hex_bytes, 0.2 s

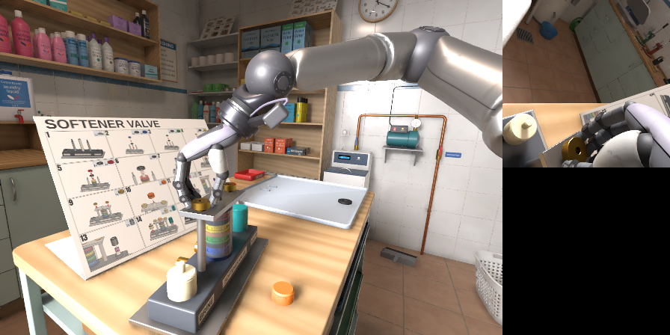R -69 119 345, 1 100 0, -100 1 -6, 17, tips 13 25 104, 17 57 105, 3 51 105, -10 49 103. Base. Camera 271, 0 19 98, 100 -3 0

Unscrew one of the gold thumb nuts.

80880D7FE7FA7F0392F89800800800800800800800800800800800800800800800
